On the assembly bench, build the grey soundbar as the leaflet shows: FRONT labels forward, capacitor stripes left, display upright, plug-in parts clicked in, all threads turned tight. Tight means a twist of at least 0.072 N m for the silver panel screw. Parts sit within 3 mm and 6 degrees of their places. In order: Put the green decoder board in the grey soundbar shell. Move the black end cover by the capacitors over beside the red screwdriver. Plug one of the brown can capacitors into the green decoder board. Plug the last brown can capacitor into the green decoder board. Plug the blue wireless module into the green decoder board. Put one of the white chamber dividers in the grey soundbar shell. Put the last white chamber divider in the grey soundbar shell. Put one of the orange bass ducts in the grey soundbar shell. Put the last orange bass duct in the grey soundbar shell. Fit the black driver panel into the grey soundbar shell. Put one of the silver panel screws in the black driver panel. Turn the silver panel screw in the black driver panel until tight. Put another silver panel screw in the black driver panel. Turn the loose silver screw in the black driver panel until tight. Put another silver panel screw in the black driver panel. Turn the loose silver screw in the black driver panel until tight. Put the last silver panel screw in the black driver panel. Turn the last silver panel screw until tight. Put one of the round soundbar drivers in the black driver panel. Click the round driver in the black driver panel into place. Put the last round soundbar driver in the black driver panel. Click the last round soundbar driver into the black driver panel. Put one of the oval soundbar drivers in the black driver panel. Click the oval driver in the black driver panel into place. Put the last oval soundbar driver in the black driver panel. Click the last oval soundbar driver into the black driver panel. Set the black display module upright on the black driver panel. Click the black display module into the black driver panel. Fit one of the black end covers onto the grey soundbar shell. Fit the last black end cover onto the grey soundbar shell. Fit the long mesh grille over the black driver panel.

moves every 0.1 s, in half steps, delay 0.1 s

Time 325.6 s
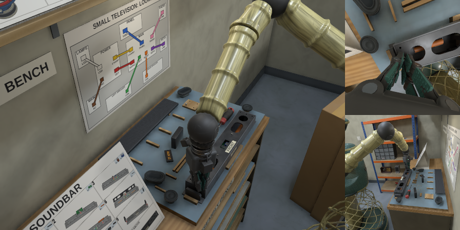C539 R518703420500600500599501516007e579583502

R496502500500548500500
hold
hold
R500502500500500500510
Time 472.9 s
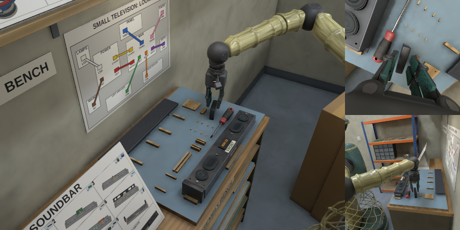C539 R544703528500600499405500532031e650631583

hold
hold
R502500499500498500480
hold
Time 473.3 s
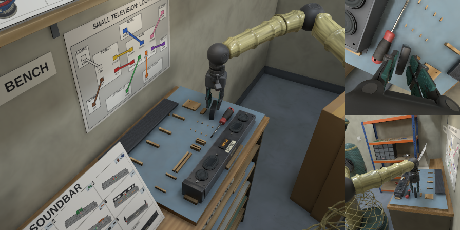C539 R545703528500600499405500531019e650631583

hold
hold
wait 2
R499478498
R501456497
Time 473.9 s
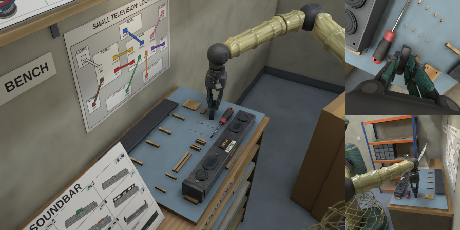C539 R545703528500600499405501531020e651631583

R507444496501492502500
R518446495501482502500
R534460491500462500500
R551474486499442498500
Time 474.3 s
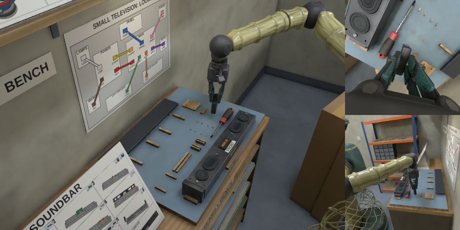C539 R547692528499600500402499522020e655628583

R565482481499426498500
R573482479500416500500
R577482479500414500500e553522510
R574484481502418499500e550524509
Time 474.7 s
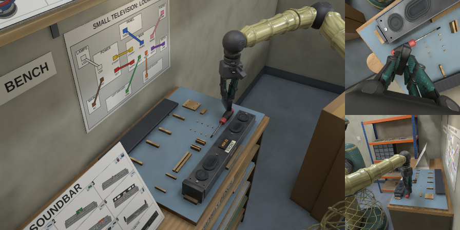C539 R561688524499600499406499466020e666632586

R565486481501426497500
R555490484499438498500
R541500487499452498500
R529510491500466500500
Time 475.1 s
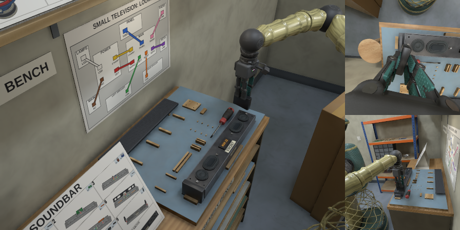C539 R575685520499600500435499424020e675636587

R515516494500482500500
R505518497499492498500
R502512499
R499506498
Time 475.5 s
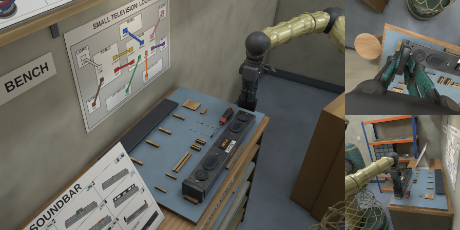C539 R578689519500600499445499416020e677637587

hold
hold
hold
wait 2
R511506494500502500500
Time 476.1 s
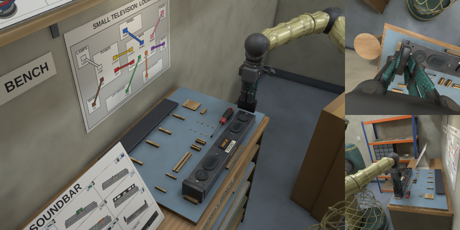C539 R577689519500600499445499417020e676637587

R520514491
R517522493
R507526496
R499524498
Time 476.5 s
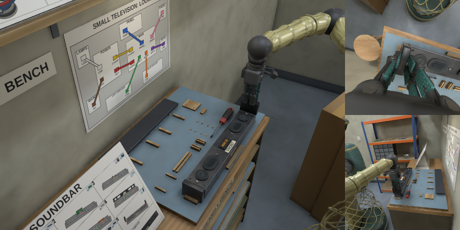C539 R580693518500600499444499417020e678639587

R499518498
hold
hold
hold
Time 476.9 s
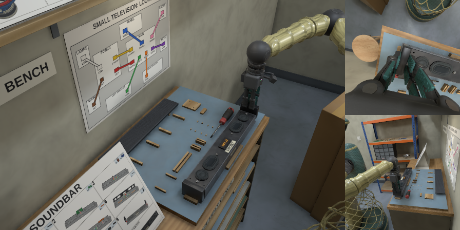C539 R580696518500600499444499417020e678639587

R500510500497500504500
R500520500494500506500
R501522502
R500520500
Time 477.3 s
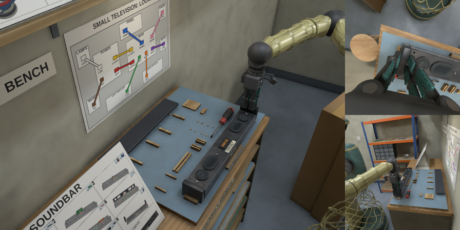C539 R581699518497600497444496417020e681641588

R498516496501500497500
R500510496505500497500
R501510497
R499510498
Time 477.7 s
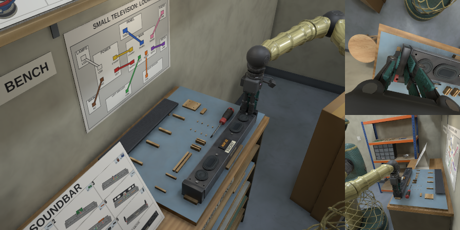C539 R580702518499600499444498417020e679641588

R500516500
R500520500
hold
hold
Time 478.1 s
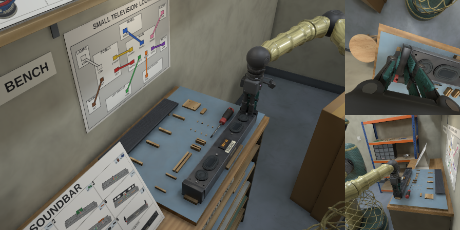C539 R580702518499600499444499417020e679640588

R501510502
R501500502
R501496502
R500492500
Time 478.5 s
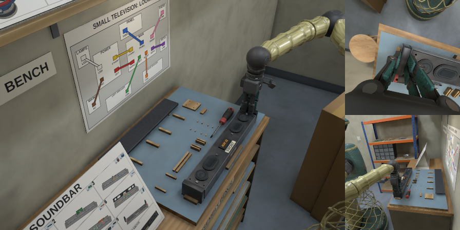C539 R580702518499600499444498417020e679641588

hold
R501492497
hold
hold
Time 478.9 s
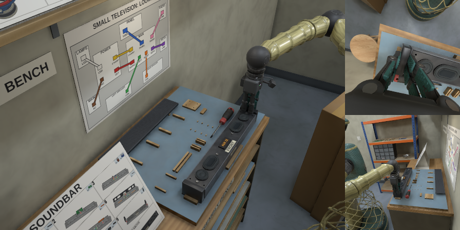C539 R580701518499600499444499417020e679640588

R500500500
R500504500500500500510
R500502500500500500507
hold
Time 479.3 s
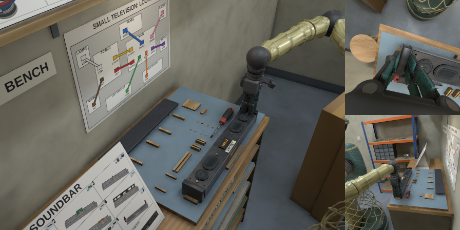C539 R580702518499600499444499417027e679640587

R501500497
R501498497500502500500
R495480498
R487462500500506500505
